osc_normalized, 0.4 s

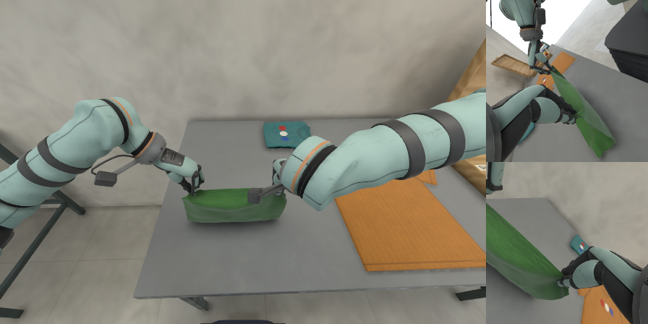R 425 -79 161, 0 0 -100, 100 0 0, 0, tips 12 34 106, 18 42 105, 3 41 105. L 424 121 161, 0 0 -100, -4 100 0, 0, tips 11 -37 105, 19 -46 106, 3 -41 105. Base. Head 0 35. Camera 183 1 507, 69 0 -72, 0 -100 0

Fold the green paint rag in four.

[-0.130, 0.001, -0.137, 0.000, 0.000, 0.000, 1.00, 0.000, 0.000, 0.000, 0.000, 0.000, 0.000, 0.000, 0.000, 0.000, -0.130, 0.004, -0.141, 0.000, 0.000, 0.000, 1.00, 0.000, 0.000, 0.000, 0.000, 0.000, 0.000, 0.000, 0.000, 0.000, 0.000, 0.000, 0.000, 0.000, 0.000]
